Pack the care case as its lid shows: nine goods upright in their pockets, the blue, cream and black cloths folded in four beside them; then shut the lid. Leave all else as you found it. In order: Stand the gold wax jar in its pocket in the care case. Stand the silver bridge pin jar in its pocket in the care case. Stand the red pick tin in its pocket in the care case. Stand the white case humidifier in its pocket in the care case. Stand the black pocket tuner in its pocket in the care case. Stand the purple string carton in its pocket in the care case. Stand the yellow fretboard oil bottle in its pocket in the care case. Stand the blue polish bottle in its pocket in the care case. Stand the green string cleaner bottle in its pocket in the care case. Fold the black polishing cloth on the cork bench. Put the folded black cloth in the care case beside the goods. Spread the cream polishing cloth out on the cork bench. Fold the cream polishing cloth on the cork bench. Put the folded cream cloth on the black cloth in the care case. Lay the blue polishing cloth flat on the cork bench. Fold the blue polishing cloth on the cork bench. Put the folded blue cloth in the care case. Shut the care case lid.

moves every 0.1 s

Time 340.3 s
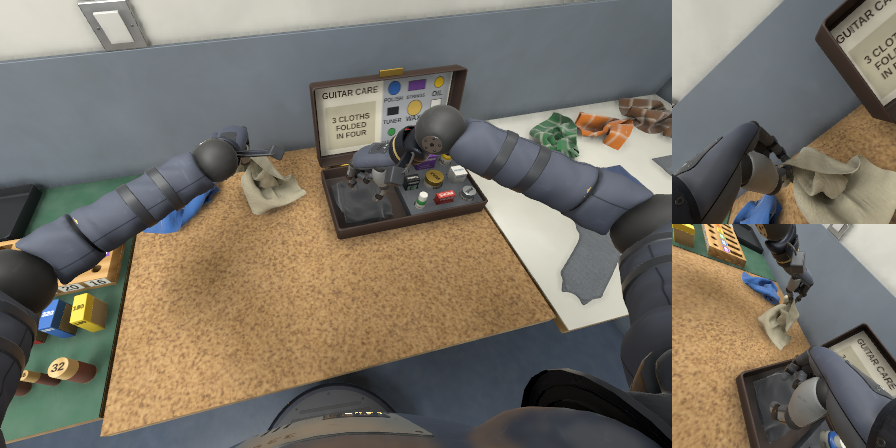C555 R517620354500600500418500557021t515522624i515572625m506544575r490540566l479539559e606580301 L447623384495594534513534407000t515458622i517444624m507455562r490457556l478458551e397586285 E492555

L496472491498505499500e484482497
L496473490497505499500
L495474487497505500500
L495475485496505500500
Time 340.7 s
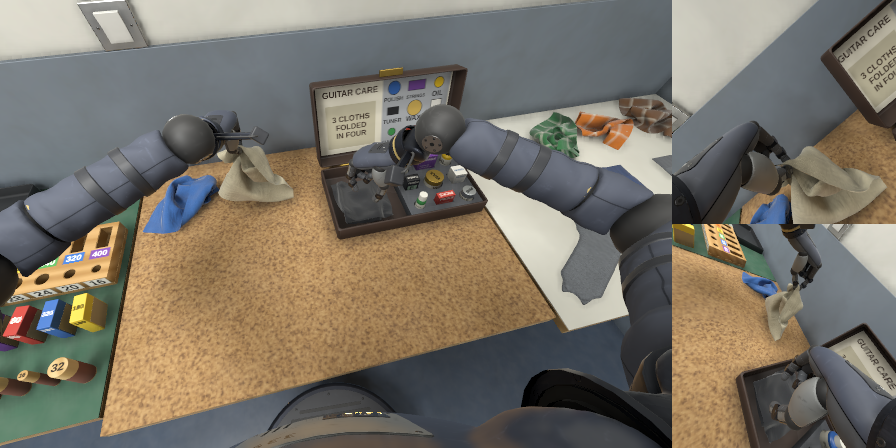C555 R517620354500600500418500557021t515522624i515572625m506544575r490540566l479539559e606580301 L445611380498595531506531405000t515458622i517444624m507455562r490457556l478458551e391579283 E492555

L494477483496505500500
L494477482496505500500
L494478482495505500500
L494478483495505500500
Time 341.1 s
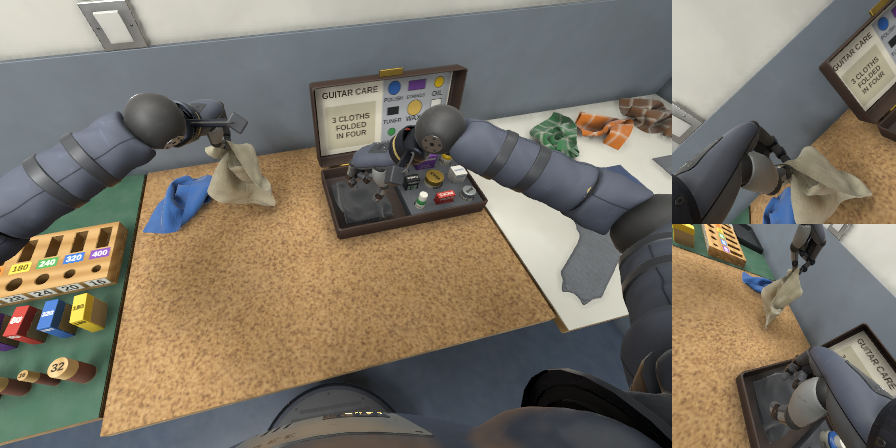C555 R517620354500600500418500557021t515522624i515572625m506544575r490540566l479539559e606580301 L443602372500597525499525403000t515458622i517445624m507455562r490457556l478458551e385573280 E492555

L495482485496504500500
L497487489497503499500
L499494494
hold
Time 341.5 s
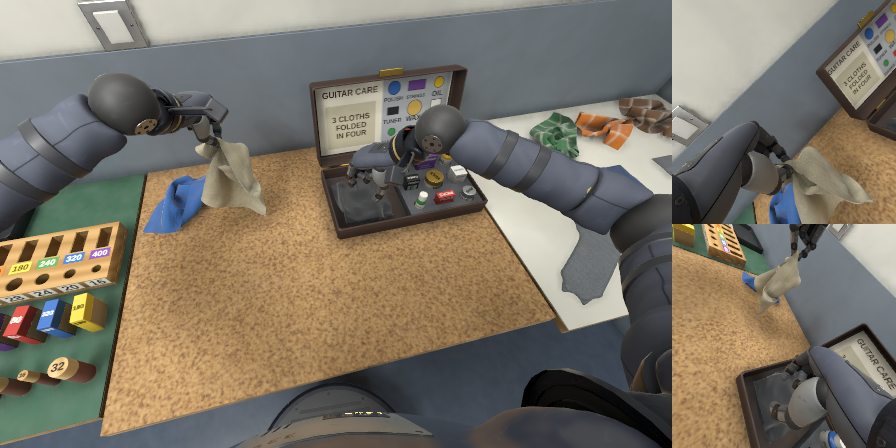C555 R517620354500600500418500557021t515522624i515572625m506544575r490540566l479539559e606580301 L441596367502598521495521402000t515458622i517445624m507455562r490457556l478458551e382570278 E492555

hold
hold
hold
hold
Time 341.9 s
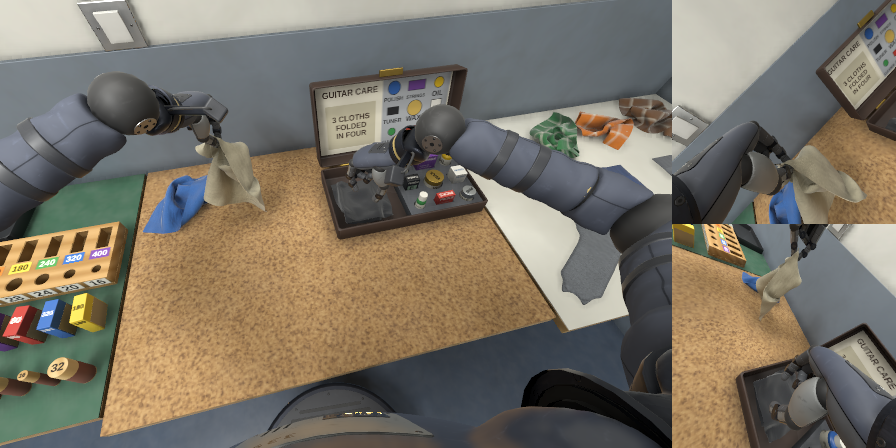C555 R517620354500600500418500557021t515522624i515572625m506544575r490540566l479539559e606580301 L441596367502598521495521402000t515458622i517445624m507455562r490457556l478458551e382570278 E492555

hold
hold
hold
hold
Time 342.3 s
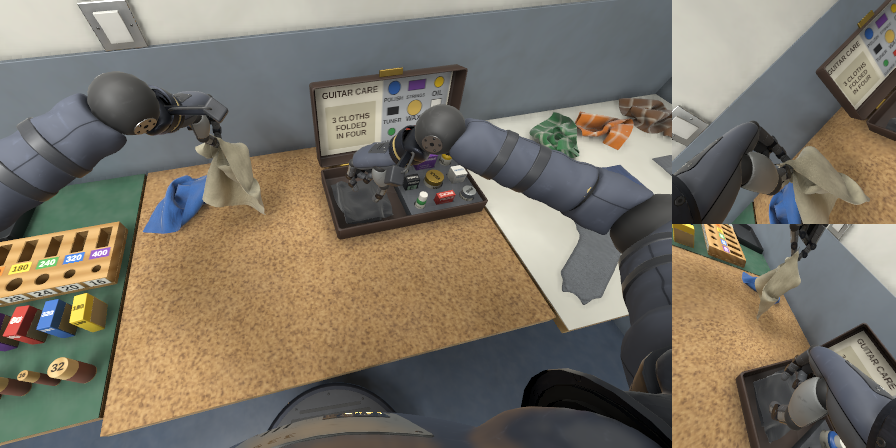C555 R517620354500600500418500557021t515522624i515572625m506544575r490540566l479539559e606580301 L441596367502598521495521402000t515458622i517445624m507455562r490457556l478458551e382570278 E492555

hold
hold
hold
hold
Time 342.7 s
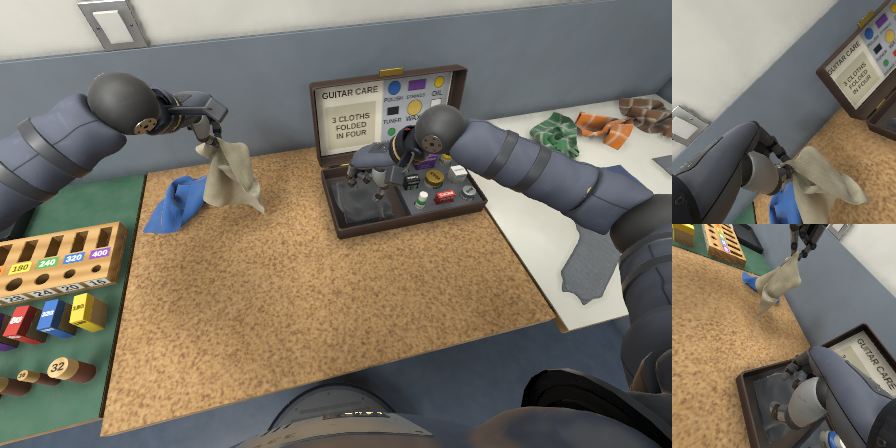C555 R517620354500600500418500557021t515522624i515572625m506544575r490540566l479539559e606580301 L441596367502598521495521402000t515458622i517445624m507455562r490457556l478458551e382570278 E492555

hold
hold
hold
hold
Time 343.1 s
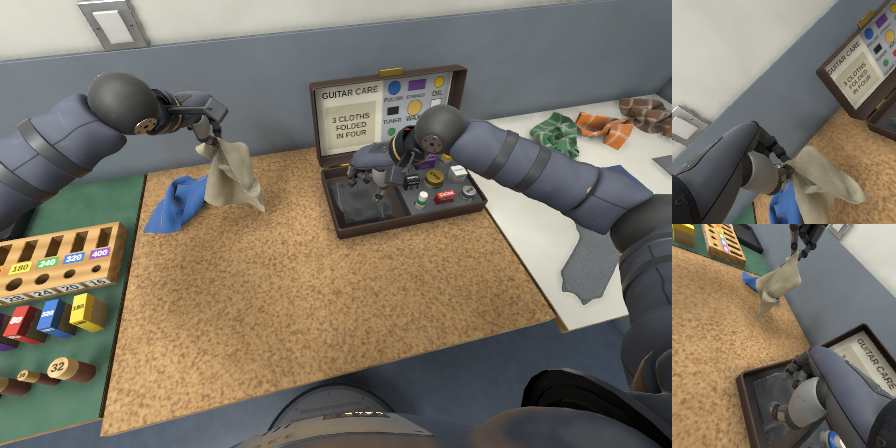C555 R517620354500600500418500557021t515522624i515572625m506544575r490540566l479539559e606580301 L441596367502598521495521402000t515458622i517445624m507455562r490457556l478458551e382570278 E492555

hold
hold
hold
hold
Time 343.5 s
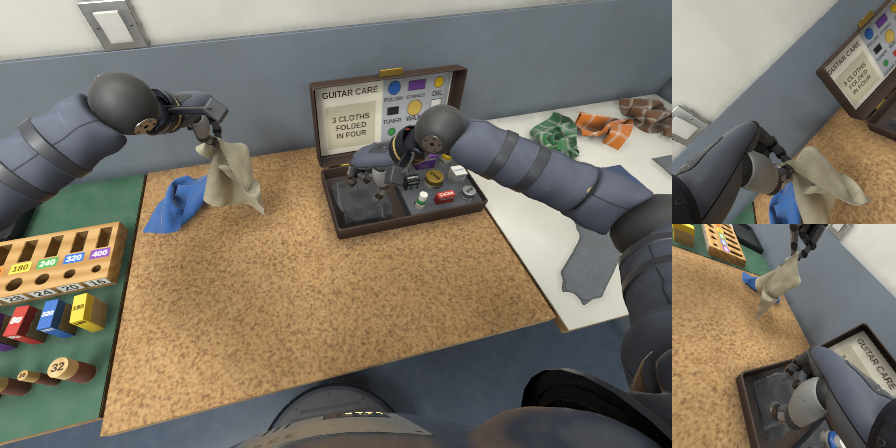C555 R517620354500600500418500557021t515522624i515572625m506544575r490540566l479539559e606580301 L441596367502598521495521402000t515458622i517445624m507455562r490457556l478458551e382570278 E492555

hold
hold
hold
hold
